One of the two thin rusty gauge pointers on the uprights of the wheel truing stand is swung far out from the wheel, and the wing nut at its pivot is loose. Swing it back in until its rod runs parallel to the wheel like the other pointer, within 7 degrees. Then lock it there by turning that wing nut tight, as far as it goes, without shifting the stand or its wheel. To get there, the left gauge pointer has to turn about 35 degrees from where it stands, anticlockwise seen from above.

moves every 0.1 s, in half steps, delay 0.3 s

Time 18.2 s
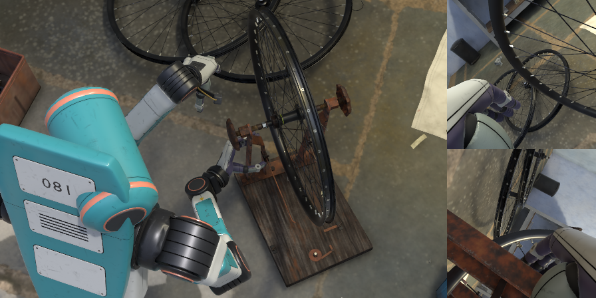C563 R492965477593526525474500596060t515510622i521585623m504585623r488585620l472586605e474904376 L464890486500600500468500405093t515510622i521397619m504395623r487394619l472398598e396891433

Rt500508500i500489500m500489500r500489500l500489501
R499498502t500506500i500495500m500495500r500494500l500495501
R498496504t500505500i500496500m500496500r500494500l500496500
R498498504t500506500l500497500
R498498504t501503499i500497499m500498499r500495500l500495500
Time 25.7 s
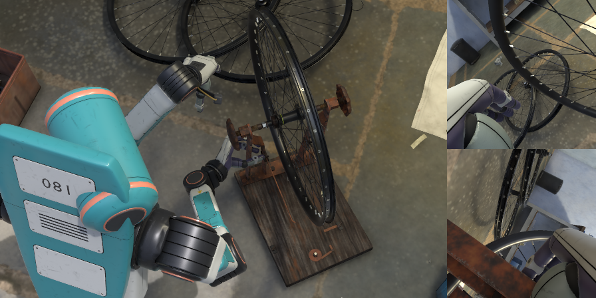C563 R492965480594526523476501597016t514516623i520541615m505552621r487552620l472552606e472903381 L464890486500600500468500405093t515510622i521397619m504395623r487394619l472398598e396891433

R501500492t499498499i500504502m499506500r500505500l499505501
R501500492t500501500i499516505m500511500r500515501l499510502
R501502492t500502500i500525505m500514500r501515499l499514502
R501500494t501501500i500530503m501512500r501514499l501514501
R499498497t500498500i501522501m501510501r501509499l502513499
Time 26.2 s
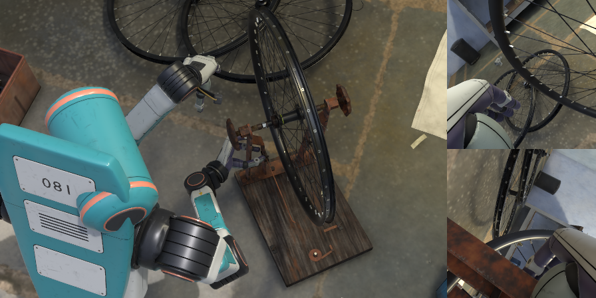C563 R492964479594526524475500597023t514515622i520547618m503559622r487557620l471556607e473903380 L464890486500600500468500405093t515510622i521397619m504395623r487394619l472398598e396891433

R499498497t500494500i501512500m501510500r500511500l501512499
Rt500492500i501507500m500511500r500511500l501512498
Rt500493500i501506500m500509500r500510500l501509498
Rt500496500l501508498
Rt500499500i500502500
